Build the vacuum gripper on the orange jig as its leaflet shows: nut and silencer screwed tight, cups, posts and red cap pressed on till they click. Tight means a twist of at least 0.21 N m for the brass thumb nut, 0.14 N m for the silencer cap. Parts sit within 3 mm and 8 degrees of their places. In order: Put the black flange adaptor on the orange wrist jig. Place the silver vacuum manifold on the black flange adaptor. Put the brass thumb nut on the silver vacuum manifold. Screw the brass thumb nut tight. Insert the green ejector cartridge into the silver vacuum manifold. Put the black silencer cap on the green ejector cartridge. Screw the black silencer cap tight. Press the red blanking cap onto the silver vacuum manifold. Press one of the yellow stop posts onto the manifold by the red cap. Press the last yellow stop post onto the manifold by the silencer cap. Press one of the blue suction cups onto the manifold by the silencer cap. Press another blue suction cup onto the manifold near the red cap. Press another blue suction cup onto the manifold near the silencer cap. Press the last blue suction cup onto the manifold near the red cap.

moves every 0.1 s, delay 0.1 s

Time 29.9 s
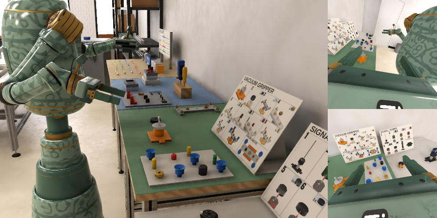C518 R466561482596528496499491400110e359569525 L451543656510507401401493490110e375555716

hold
R500499500
R503496502499499498500
R507492505497497496500
R512487509494495493500e503501495
R515481513492493490500e504500492
R517475516491492488500e506502491
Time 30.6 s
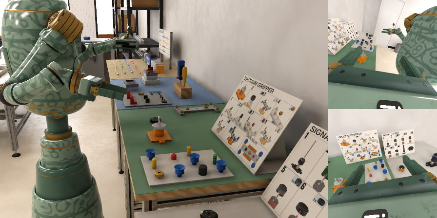C518 R469558484597523499502487401110e360569524 L451543656510507401401493490110e375555716

R520470520490492485500e509503490
R521466523488492482500e511503489
R520461524488492480500e513504487
R518457525488494478500e515504486
R516455525488496476500e516503485
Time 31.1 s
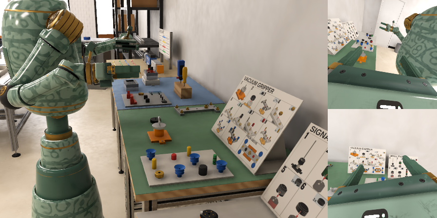C518 R480540495599495512509464407110e365570518 L451543656510507401401493490110e375555716

R515455525490498476500e518503484
R514457523493499477500e521503483
R513463523498499480500e524504484
R516472524506496486500e527505485
R521483528516489493500e530505485
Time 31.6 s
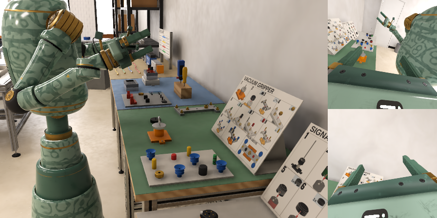C518 R489518508589458518494449414110e375571508 L451543656510507401401493490110e375555716

R526495534525481500500e533504486
R529505541531474507500e535504487
R530510546532471512500e536502488
R530512546530473515500
R530511540526479517500
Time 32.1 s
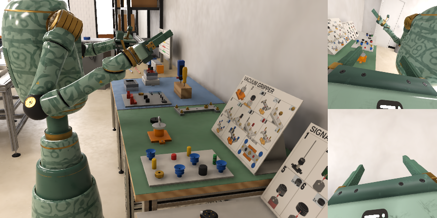C518 R503516528582449527528494404110e393574501 L451543656510507401401493490110e375555716

R531510533519486518500e539498492
R531510529511491519500e540498496
R529512530503493520500e539496498
R524514534498492520500e538494499
R516516539493490520500e537492499
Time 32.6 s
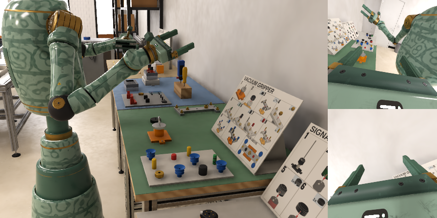C518 R521522547588468535545535418110e415574498 L451543656510507401401493490110e375555716

R508518542489487519500e536489498
R500518544486484518500e535487498
R491518543483482516500e534485499
R483518541481480514500e531483498
R477517536480478511500e529482498
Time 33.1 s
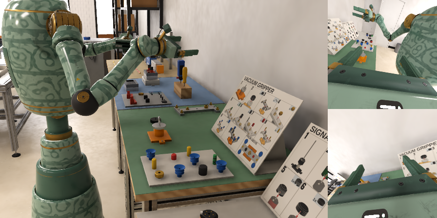C518 R523532572578512562556532423110e437567498 L451543656510507401401493490110e375555716

R473515530479477509500e527481498
R470514523479477507500e525481497
R468512517480476505500e522481497
R468511511481477503500e519482497
R469509505482477501500e517482498
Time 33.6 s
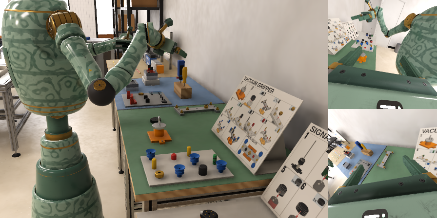C518 R509540585548545576579517441110e448559497 L451543656510507401401492490110e375556716

R470507501484478501500e515483498
R473504498486480500500e513484498
R477503496488482500500e511485499
R480502494489484500500e509487499
R483501493491486499500e507489499
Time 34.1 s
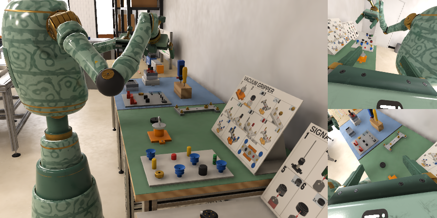C518 R493544585516569571597503475110e456550496 L451543656510507401401493490110e375555716

R486501494493488499500e506490499
R490501495494490499500e505492499
R492500496496493500500e503495499
R495500497498496500500e501497499
R497499498499498500500e501498500
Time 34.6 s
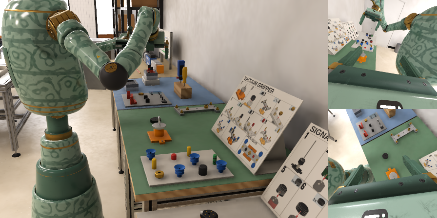C518 R487545583505576565600500493110e457546496 L451543656510507401401493490110e375555716

hold
hold
R500500500
hold
L497503503502500501500
L492511510504500504500
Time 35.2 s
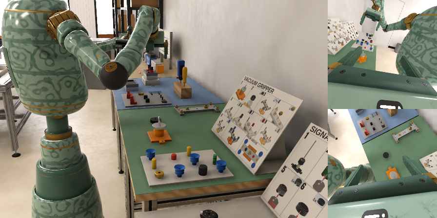C518 R487544582504577564600500495110e458546495 L451543656510507401401492490110e375555716

L490516513509499509500
L492515512516497515500
L494513510521496519500
L495513509522494520500
L494513510523493520500
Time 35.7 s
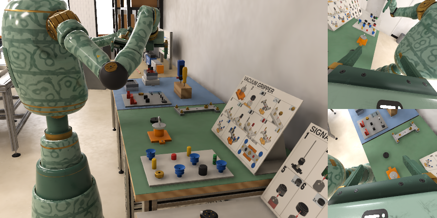C518 R487545582504576564600500494110e458546495 L447552663509539409407470477110e372545722

L494513511523491519500
L494512511523489518500
L494512511524488517500
L494511512524487515500
L494511512523486514500
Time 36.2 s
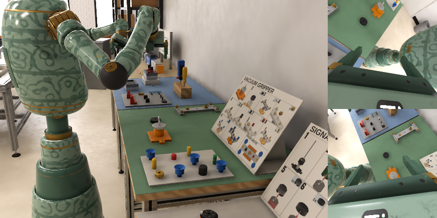C518 R487545582504577564600500495110e458546495 L444558668507574433426459447110e373536726

L494511512524485513500
L494510512524484512500
L494509512524483510500
L494509512524483508500
L495509512522484506500
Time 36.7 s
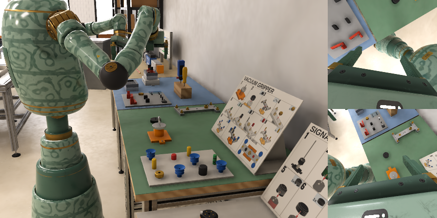C518 R487545582504577564600500494110e458546495 L441565676503598478459481411110e380525727

L495509511519486504500
L496511508514490503500
L497514504507495502500
L498513502
L499506501501500500500
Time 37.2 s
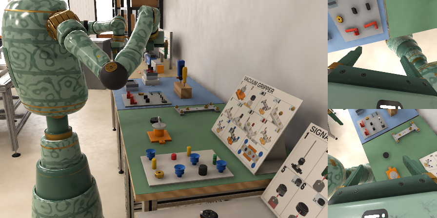C518 R487545582504576564600500494110e458546495 L440571679500600499474499403110e384523726

hold
hold
hold
B500500497
B501500489
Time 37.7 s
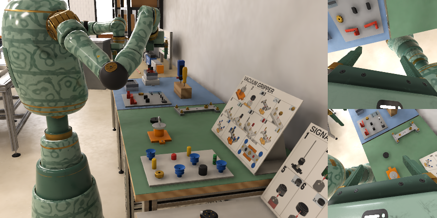C518 R487544582504576564600500494110e458546495 L440572679500600500474500403110e384524726

B503499476
L500500499 B505499464
B506499453
B507498443
B508498435
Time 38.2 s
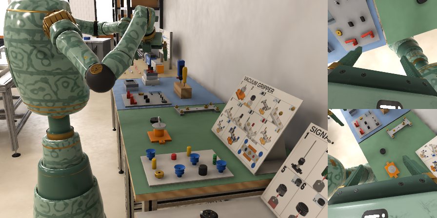C518 R486545568512577563598500482110e448546487 L452572671500600500462500407110e400524724

B509498430
B509497426
B509497424
B510498424
B509498427
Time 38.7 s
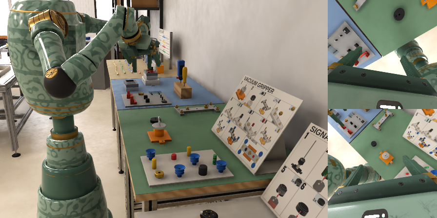C518 R480545539529576558590500456110e422546472 L475572647500600500438500421110e438524713

B508498432
B508498439
B507498448
B505499459
B503499471
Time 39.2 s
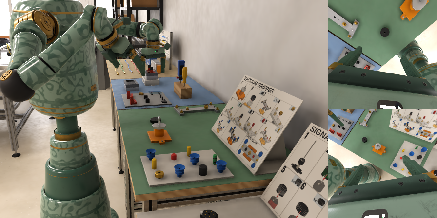C518 R468545516541576550577500436110e395546464 L488572623500600500422500437110e469524694

B502499483
hold
hold
hold
hold
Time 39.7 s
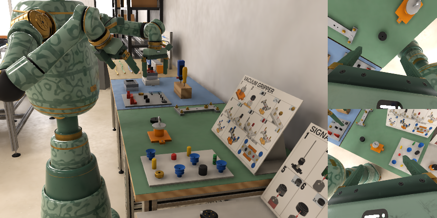C518 R465545513543576548574500433110e388546463 L490572618500600500419500441110e476524688

hold
hold
R500503500e497498497 L500503500
R500509500e494497493 L500509500e502504501
R500516500e493501492 L500516500e503508501
R500522500e493506493 L500522500e503514501
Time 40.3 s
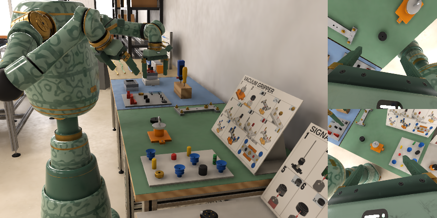C518 R465547513543577548574500433110e387545462 L490574618500600500419500441110e476525689

R500526500e493511494 L500526500e503519501
R500525500e495513495 L500526500e504521501
R500523500e497513495 L500523500e504520501
R500522500e498513496 L499521500500500501500e504520501
R500521500e498513496 L499520501e504520501
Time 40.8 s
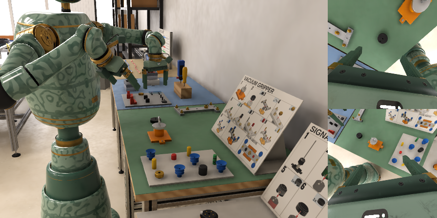C518 R466560513543577548574500433110e384551459 L490587618500600500419500441110e478535689

R499521500e498513496 L500521501e504520501
R499521501e498514496 L500522500e504521501
R499520501e499513496 L499520500e505520501
R499518500e499511496 L499518500e505518501
R499513500e500508496 L499513500500500499500e505515501
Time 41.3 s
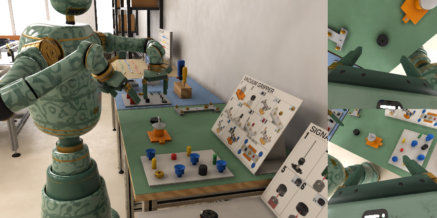C518 R466572513543577548574500433110e382559457 L490599618499600500419500441110e481546690

Re499502497
hold
hold
hold
R500501500
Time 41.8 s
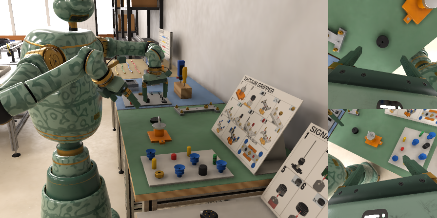C518 R465575513543576548574500433110e382560456 L490602618500600500419500441110e482550690

L500501500500500500472
L500509500
L500521500500499500500
L500524500500494500500
L500520500500488500500
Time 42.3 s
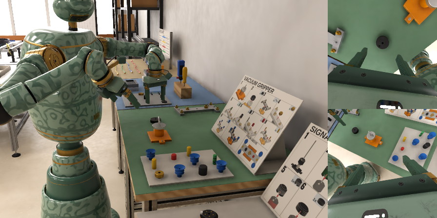C518 R465575513543576548574500433110e382560456 L490607618500600500420500440082e482552690

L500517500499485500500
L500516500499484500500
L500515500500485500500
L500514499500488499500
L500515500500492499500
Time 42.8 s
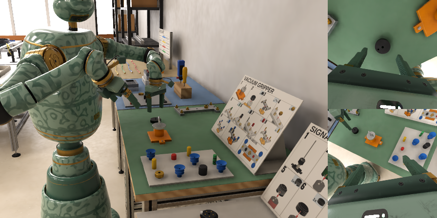C518 R465575513543576548574500433110e382560456 L490617618499600500440500420082e480560689

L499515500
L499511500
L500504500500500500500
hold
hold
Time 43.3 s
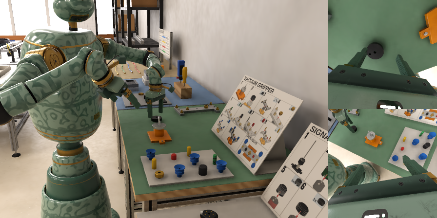C518 R465575513543576548574500433110e382560456 L490623618500600500444500417082e479563689

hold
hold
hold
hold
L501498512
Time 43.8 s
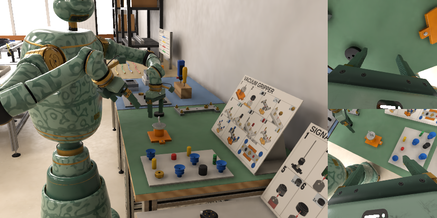C518 R465575513543576548574500433110e382560456 L490623618500600500444500417082e479563689

L503496523500498500500
L503497520500492500500
L502498511500486500500
L501499506500484500500
L501499506500484500500
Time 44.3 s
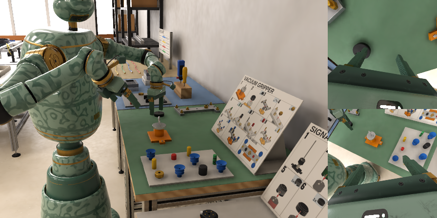C518 R465575513543576548574500433110e382560456 L492622625500600500454500411082e475561696

L501499507501486500500
L501500507501489500500
L501502508500493500500
L501504509
L500503507
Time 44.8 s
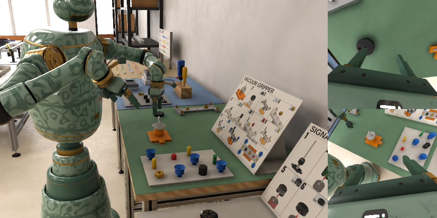C518 R465575513543576548574500433110e382560456 L492622629500600500476500403082e472562699

hold
hold
hold
hold
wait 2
L502499513500500499500
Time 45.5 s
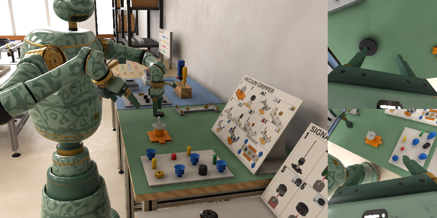C518 R465575513543576548574500433110e382560456 L493623631500600500476500403082e472562700

L505499526
L504499527
L503500520
L502500510
hold
